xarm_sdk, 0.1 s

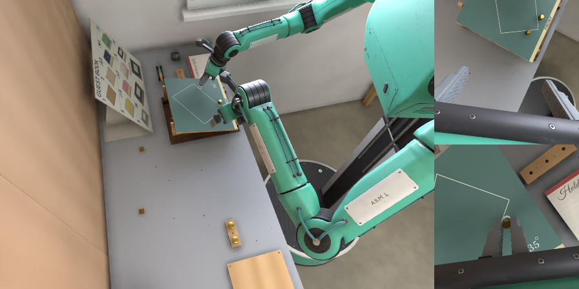R 609 -289 114, 44 0 -90, -18 -98 -9, 12. L 515 2 258, 21 -37 -91, -87 -50 1, 110. Base. Camera 588 581 1019, -3 -53 -85, -100 0 4
right.set_servo_cartesian([608.8, -289.1, 114.1, -174.1, -25.7, -13.0])
right.set_gripper_position(94)
left.set_servo_cartesian([515.1, 1.7, 257.5, 179.7, -25.1, -59.8])
left.set_gripper_position(850)
base.move(0.0, 0.0, 0.0)

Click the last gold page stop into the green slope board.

right.set_servo_cartesian([609.8, -288.7, 111.9, -174.1, -25.7, -13.0])
right.set_gripper_position(0)
left.set_servo_cartesian([515.3, 1.9, 257.3, 179.6, -25.1, -59.8])
base.move(0.1, 0.0, 0.0)
